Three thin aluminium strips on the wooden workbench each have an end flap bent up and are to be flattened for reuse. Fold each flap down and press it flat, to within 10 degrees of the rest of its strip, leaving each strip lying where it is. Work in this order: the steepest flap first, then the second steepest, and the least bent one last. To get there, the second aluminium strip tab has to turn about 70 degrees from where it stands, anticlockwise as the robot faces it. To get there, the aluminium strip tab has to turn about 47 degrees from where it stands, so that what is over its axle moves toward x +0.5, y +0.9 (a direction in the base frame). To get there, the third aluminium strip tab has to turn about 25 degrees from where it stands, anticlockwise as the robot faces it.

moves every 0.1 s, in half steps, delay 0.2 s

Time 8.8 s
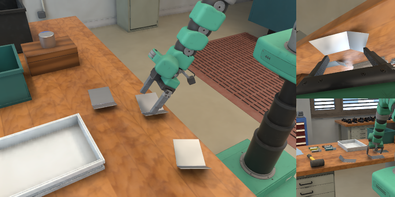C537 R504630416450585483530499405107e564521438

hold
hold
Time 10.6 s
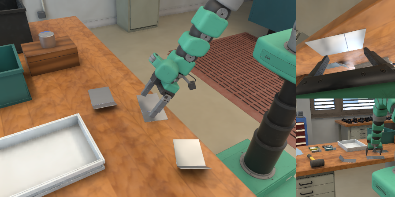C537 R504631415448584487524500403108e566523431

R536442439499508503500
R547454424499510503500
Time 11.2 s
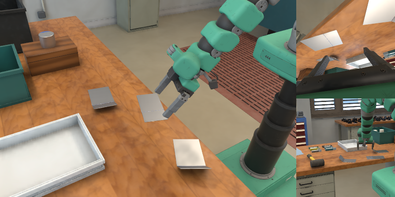C537 R516616397445583491516500401108e586514412

R557500414498510501500e582534440
R554504416498510501500
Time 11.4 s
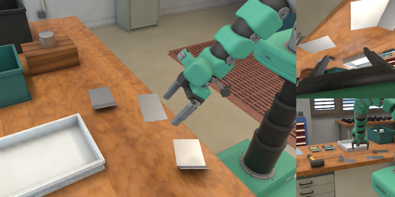C537 R521615388444583493512501401108e597516403

R547508424498508501500e544524464
R542512433498506501500e527518470
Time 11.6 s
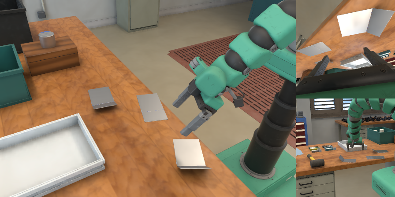C537 R526616381443582495509500400108e607521396

R533510442e514510475
R527510452498502501500e512510480
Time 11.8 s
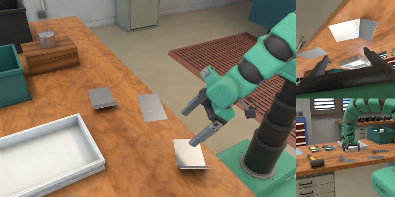C537 R532617372443582497505500400108e612525392

R519510470e504510487
R508504489
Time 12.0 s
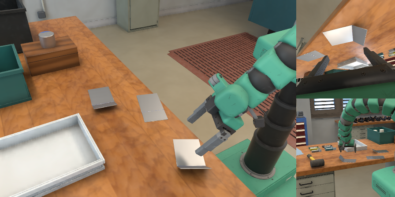C537 R534618367442582498504500400108e615526389

hold
hold
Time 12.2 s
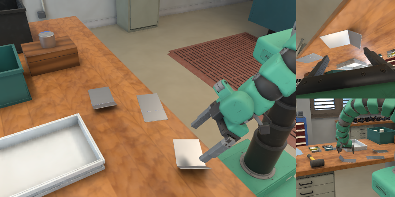C537 R537620363442581498503500400108e615527388

R498500501
R484508504
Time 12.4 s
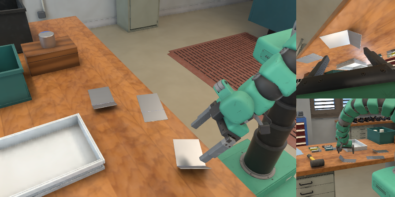C537 R537619363442581498503500400108e615527388

R468518507e455516505
R468528507e455518505
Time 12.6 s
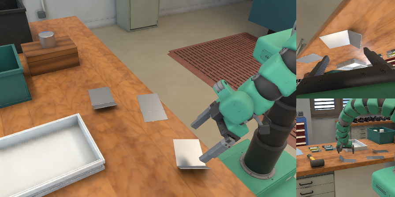C537 R537620363442582498504500400108e615527388

R480532501e466518499
R495532498500500500500
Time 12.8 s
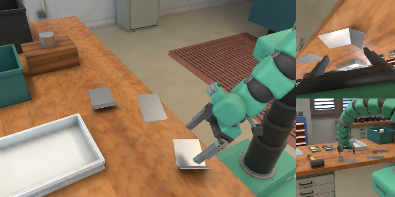C537 R532622364442582498503500400108e611529389

R500528496
R501518493
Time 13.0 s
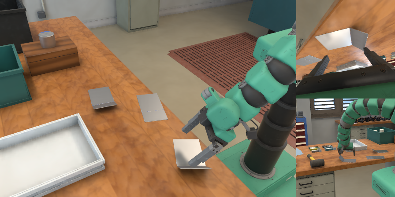C537 R531626364442582498503500400108e607531389

R502514490e491514496
R502518490e488510490
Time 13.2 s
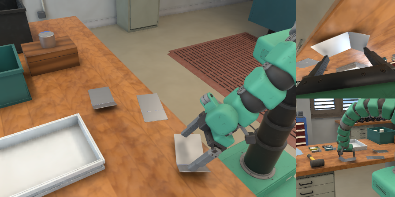C537 R531629364442582499503500400108e606533389

R502534490e485522492
R503564492e477546494
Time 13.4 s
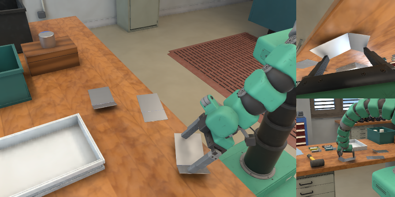C537 R531630363442581498503500400108e606535389

R498500496500500500500e500502500
R496490502e504488503
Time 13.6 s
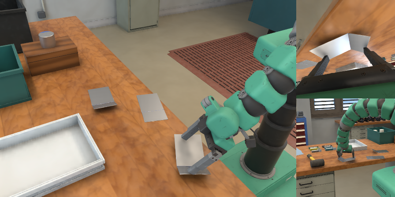C537 R531630362441581497503499400109e605535387

Re493492504
hold
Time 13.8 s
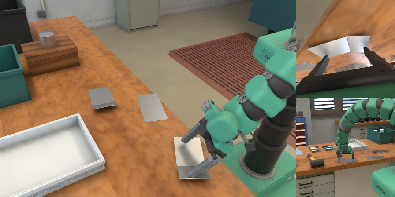C537 R530630361440580497503499400108e606536387

R502498499
hold
